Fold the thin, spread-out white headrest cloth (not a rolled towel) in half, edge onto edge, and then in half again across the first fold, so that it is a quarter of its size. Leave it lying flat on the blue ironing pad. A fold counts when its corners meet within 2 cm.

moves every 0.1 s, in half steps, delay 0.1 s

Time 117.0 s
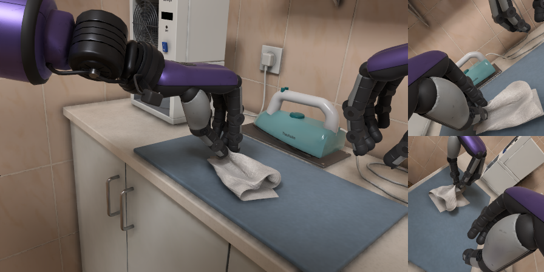C522 R584559389501599512434491575026t526556718i537608719m507609719r478609713l451613691e634454242 L518573420533591525427542446000t527432718i538408721m507408720r478412713l452408692e349506356

L476484505496498504500
L477484506497500506500
L484488502
L487488502497500503500
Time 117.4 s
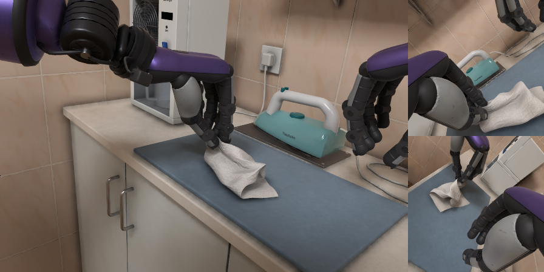C522 R584559389501599512434491575026t526556718i537608719m507609719r478609713l451613691e634454242 L513570422531592523426539445000t527432718i538408721m507408720r478412713l452408692e346500355

hold
hold
hold
hold
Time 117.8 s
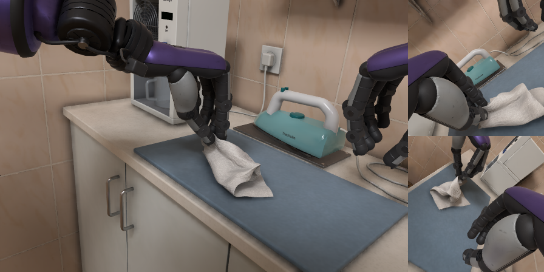C522 R584559389501599512434491575026t526556718i537608719m507609719r478609713l451613691e634454242 L511568422530593522426537445000t527432718i538408721m507408720r478411713l452408692e346497355

hold
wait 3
R492498503497506500500t500493500i500507500m500507500r500507500l500507500e488498544
R480498512494516503500t500489500i500511500m500511500r500511500l500511500e481490554
R469498517492522506500e464466566
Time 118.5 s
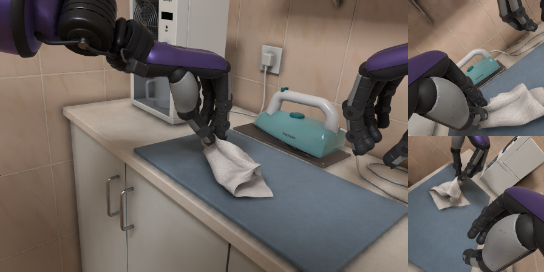C522 R583559390500599512436491576029t526554718i537609719m507610719r478611713l451614691e633454243 L511568422530593522426537444000t527432718i538408721m507408720r478411713l452408692e346497355

R462496522492526506500e447448572
R459496522492530506500e445450572
R458500520493530507500e446458570
R459500522496530507500e446462567
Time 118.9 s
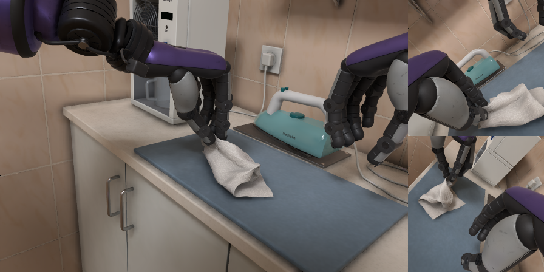C522 R576559394497600503452496588048t526545718i537619719m507619719r478620713l451624691e625444251 L511568422530593522426537444000t527432718i538408721m507408720r478412713l452408692e346497355

R461500520496530504500e443464567
R458500518496530504500e433460569
R456500519499530504500e423456570
R458502518500530503500e413454572
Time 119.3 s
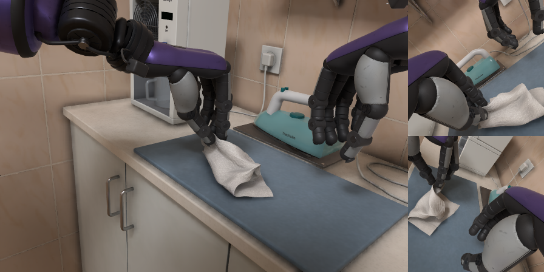C522 R567560399492600498475500597048t526545718i537619719m507619719r478620713l451624691e612432260 L511568422530593522426537444000t527432718i538408721m507408720r478411713l452408692e346497355

R458502515499530501500e413460569 L499498496
R462502510499526501500e444486560
R469502509500520500500e480512550
R475502509500518500500e496526544
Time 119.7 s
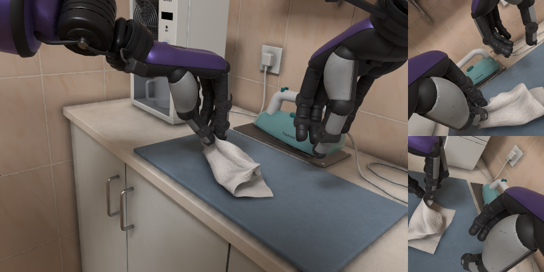C522 R558561403488599498497502600048t526545718i537619719m507619719r478620713l451624691e597422268 L511568422530593522426537444000t527432718i538408721m507408720r478412713l452408692e346497355

R472504509501522501500e502532547
R465506510500526503500e504536551
R461506512501528504500e502538555
R461510509501528504500e501542559
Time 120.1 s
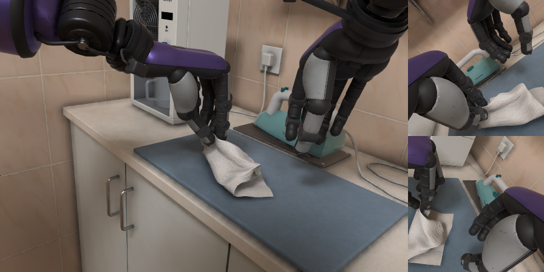C522 R552562406487599500515502599048t526545718i537619719m507619719r478620713l451624691e595423272 L511568422530593522426537444000t527432718i538408721m507408720r478411713l452408692e346497355

R461512509501530504500e498542562
R461512509501530504500e498546565
R463512506501528504500e497546564
R469512503501524504500e497548561
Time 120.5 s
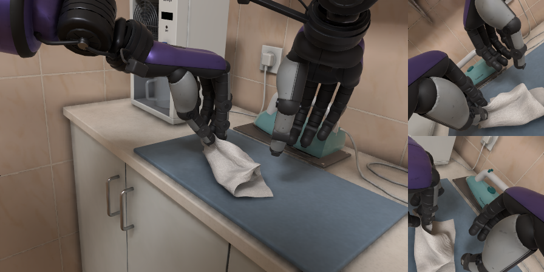C522 R544564409486599504538502592048t526545718i537619719m507619719r478620713l451624691e596428279 L511568422530593522426537444000t527432718i538408721m507408720r478411713l452408692e346497355

R475510503500520503500e497544555
R479510502500514503500e495540551
R486506500500508503500e495532540
Re496524530
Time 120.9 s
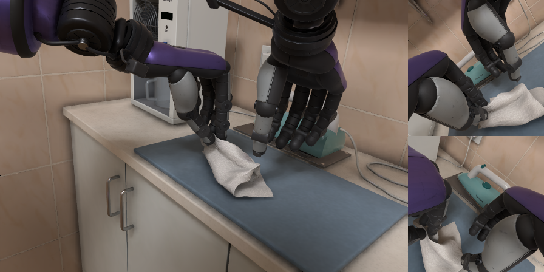C522 R538567411486599508554501584048t526545718i537619719m507619719r478620713l451624691e595434286 L511568422530593522426537444000t527432718i538408721m507408720r478411713l452408692e346497355

hold
hold
hold
hold
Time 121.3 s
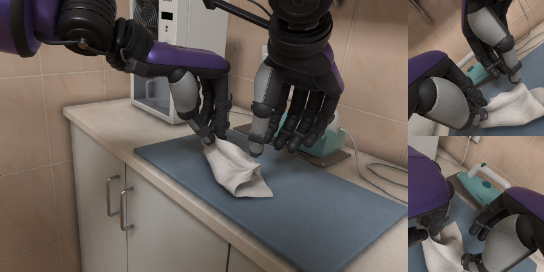C522 R538567411485599508555502584048t526545718i537619719m507619719r478620713l451624691e596435287 L511568422530593522426537445000t527432718i538408721m507408720r478411713l452408692e346497355

R497508497500502500500e495526531
R496520499e501540540
R494534500501502501500e509556545
R494540500501502501500e516566546
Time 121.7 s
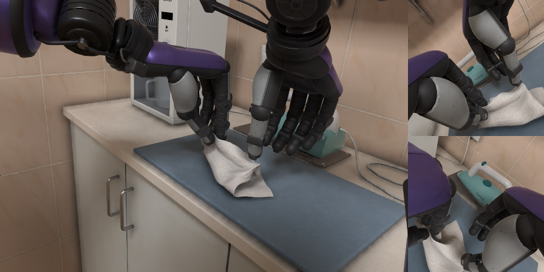C522 R537569411485599508555502583048t526545718i537619719m507619719r478620713l451624691e597437288 L511568422530593522426537444000t527432718i538408721m507408720r478412713l452408692e346497355

R496542499e519570544
R496538499e520572539
R497530497e515562534
R500520497e509548528
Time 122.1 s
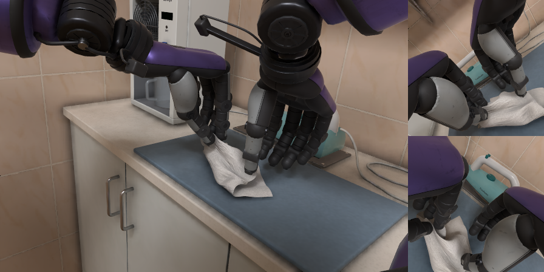C522 R536578412485599508556501583048t526545718i537619719m507619719r478620713l451624691e603449293 L511568422530593522426537444000t527432718i538408721m507408720r478411713l452408692e346497355

R500508497e502530521
Re495520520
hold
hold
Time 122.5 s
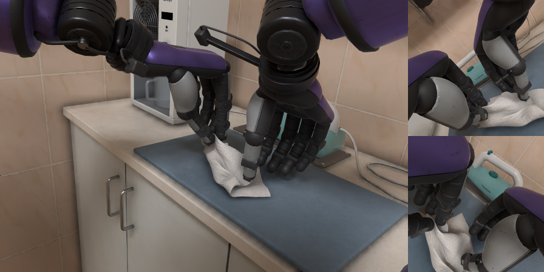C522 R536581412485598508556502583048t526545718i537619719m507619719r478620713l451624691e605454294 L511568422530593522426537445000t527432718i538408721m507408720r478412713l452408692e346497355

hold
R499490496e493516518 L499498496501502499500
R497482497e497522517 L500500497501506499500
R497476500499496499500e497522517 L499502496501510499500
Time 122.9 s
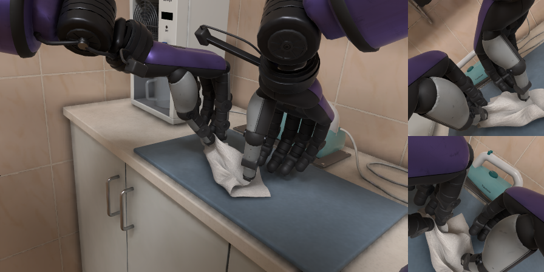C522 R536580411485598509556502583048t526545718i537619719m507619719r478620713l451624691e606454294 L511568422530593522425538445000t527432718i538408721m507408720r478411713l452408692e345497355

R493476504497494497500e495520520 L497502497501514499500
R490480513496492496500 L497498497503516497500
R486492517494490497500 L497496497501514496500
R486502517496492499500 L497498497500512497500
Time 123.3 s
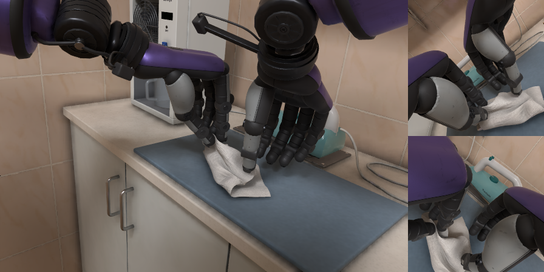C522 R535576413487599506553502585048t526545718i537619719m507619719r478620713l451624691e607456294 L511569422534592520420539454000t527432718i538408721m507408720r478411713l452408692e344496355

R492512511499496499500 L499498496500508497500
R496518504501498499500 L500498494
R499520499
R500516497
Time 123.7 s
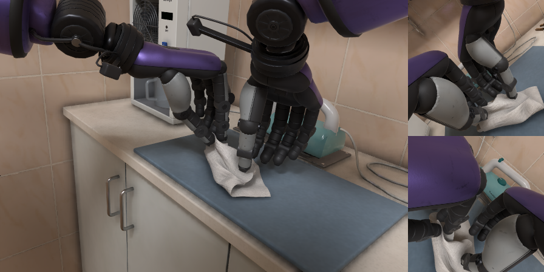C522 R533579416488599502549504587048t526545718i537619719m507619719r478620713l451624691e603456298 L511568422537591518418541459000t527432718i538408721m507408720r478411713l452408692e343495354

R501514496
hold
hold
hold
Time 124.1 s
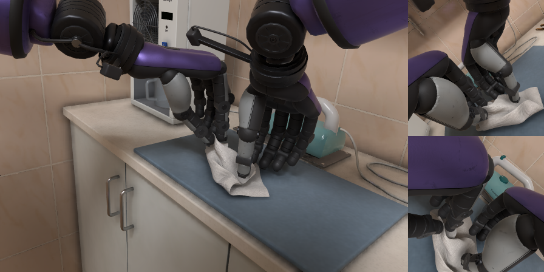C522 R533582416488599503549503587048t527545718i537619719m507619719r478620713l451624691e604458299 L511568422537591518419541459000t527432718i538408721m507408720r478411713l452408692e343495354

hold
R499500496t500505500i500496500m500496500r500496500l500495500
R497502494t500506500i500495500m500495500r500495500
R496502493i500495500l500495500
R496500493t499504500i500495500m500495500r500495500l500494500
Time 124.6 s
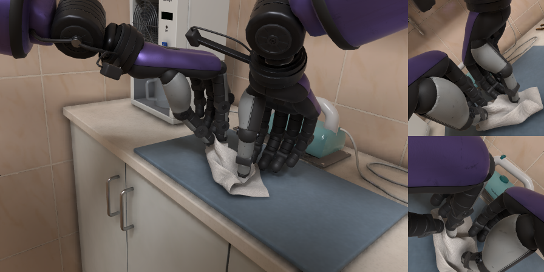C522 R533582415488599503549503587039t527550718i537615719m507615719r478616713l451619691e604458299 L511568422537591518419541459000t527432718i538408721m507408720r478411713l452408692e343495354

R497498492t499504500i500495500m500495500r500495500l500494500
R498498493i500495500m500495500r500495500l501494500
R498498493t500504500i500495500m500495500r500495500l501494500
R497498494t500504500i500495500m500495500r500495500l500494500
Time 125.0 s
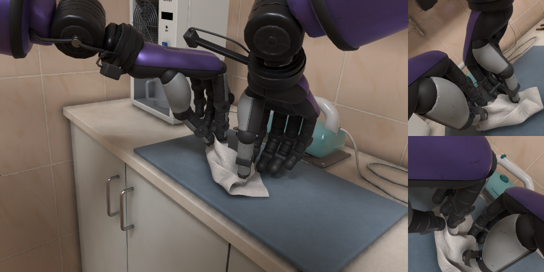C522 R532582414488599503549503587029t526554718i537609720m507610719r478610713l452612691e604457299 L511568422537591518419541459000t527432718i538408721m507408720r478411713l452408692e343495354

R497498494t500504500i500495500m500495500r500495500l500495500
R497498494t500504500i500495500m500495500r500495500l500495500
R498498493t500504500i500494500m500495500r500495500l500494500
R497498492t500504500i500494500m500495500r500495500l500494500
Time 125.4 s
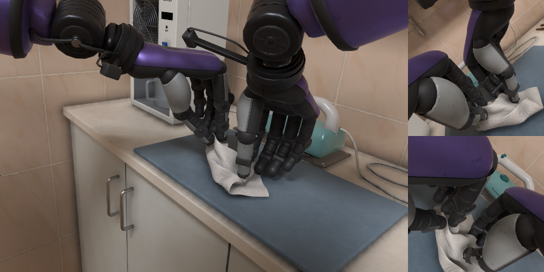C522 R531582413488599503549503587017t527559718i537602720m507603719r478604713l452605691e604457298 L511568422537591518419541459000t527432718i538408721m507408720r478411713l452408692e343495354

Rt500504500i500494500m500495500r500495500l500494500
R497498494t499504500i500494500m500495500r500495500l500494500
R496498493t499505500i500494500m500495500r500495500l500494500
R497498492t500505500i500493499m500495500r500495500l500494500
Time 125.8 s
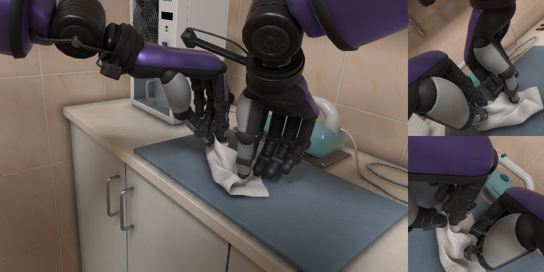C522 R531582413488599503549503587006t526564718i537595720m507597719r478597713l452597691e604457298 L511568422537591518419541459000t527432718i538408721m507408720r478411713l452408692e343495354

Rt500506500i500493499m500495500r500495500
R500498497t500506499i500494499m500494499r500495500
Rt500507499m500494499r500495500
Rt500508498i499495499m500498499
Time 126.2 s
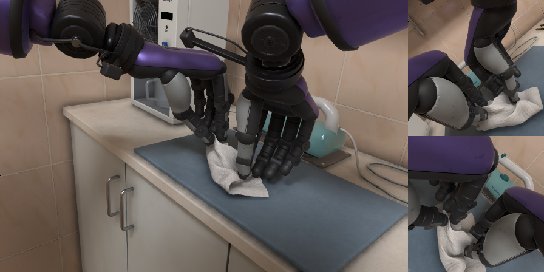C522 R531582412488599503549503587000t526566719i537591720m507591720r478591713l452592691e604457298 L511568422537591518419541459000t527432718i538408721m507408720r478411713l452408692e343495354

Rt501518495i499490497m500496498
Rt502527491i498485495m500494497
Rt503529490i498483494m501493497
hold
Rt503529490m501493497
hold
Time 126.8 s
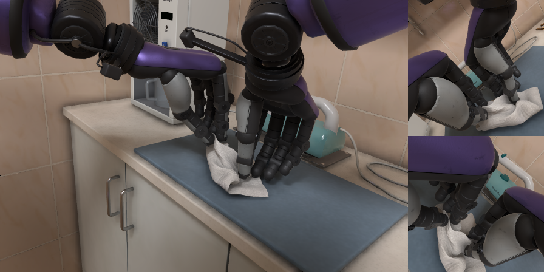C522 R531582412488599503549503587000t526567719i537590720m507589719r478588713l452592691e604457298 L511568422537591518419541459000t527432718i538408721m507408720r478411713l452408692e343495354

Le518500501
Le524478498
Re486512520 L498498490e527462495
L497500489500500503500e532454492
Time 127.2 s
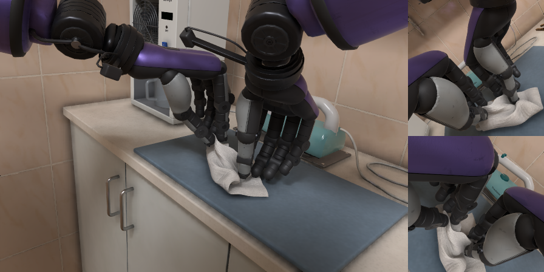C522 R531582412488599503549503587000t526567719i537590720m507589719r478588713l452592691e604456298 L511569422537591518419541459000t527432718i538408721m507408720r478411713l452408692e344492354

Le537454491
L500496492e538454490
L497500486e539454488
Re493520518 L497502486e545452485
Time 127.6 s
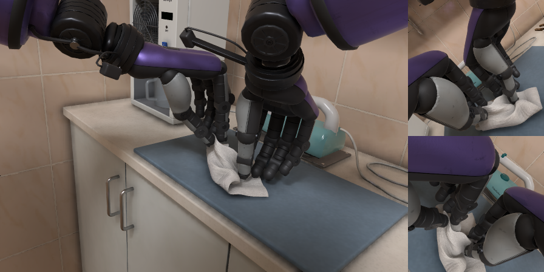C522 R531582412488599503549504587000t526567719i537590720m507589719r478588713l452592691e603456298 L511568422537591518418541459000t527432718i538408721m507408720r478411713l452408692e348480352

L497504486499500501500e548450482
L498508484e561448481
Le555454481
L498504482e542476488
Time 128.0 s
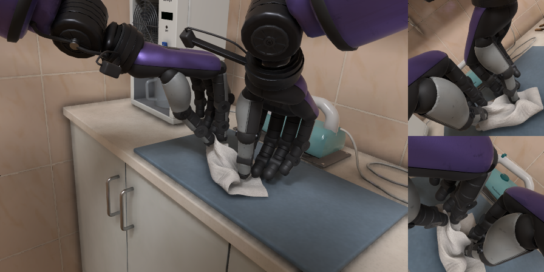C522 R531582412488599503549503587000t526567719i537590720m507589719r478588713l452592691e604457298 L511569423537591517418541459000t527432718i538408721m507408720r478411713l452408692e354469348

L498504487e535488492
L497506486501498501500e535486492
L500502483e521502498
L496504485e518504498
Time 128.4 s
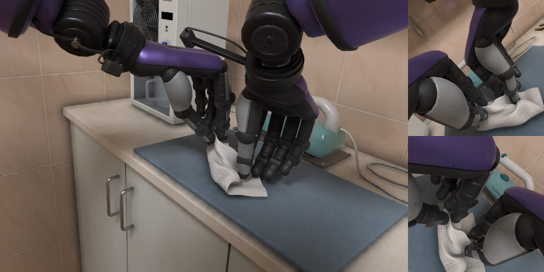C522 R531582412488599503549503587000t526567719i537590720m507589719r478588713l452592691e604457298 L512568423536592517418540459000t527432718i538408721m507408720r478411713l452408692e358465346

L497500492501498499500e528496497
Le532488492
Le531492494
Le535488492
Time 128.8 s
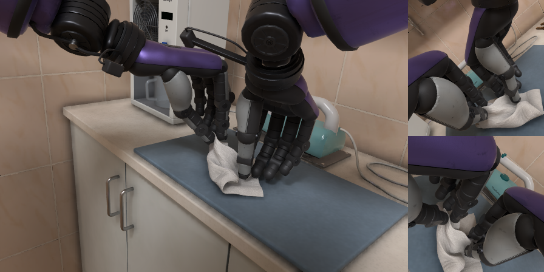C522 R531582412488599503549504587000t526567719i537590720m507589719r478588713l452592691e604457298 L511568423536592519418540459000t527432718i538408721m507408720r478412713l452408692e356466347

L497506492e541482489
R501496496 Le539486491
R498490493504500499500
R494480492507502496500 L498504493501502499500
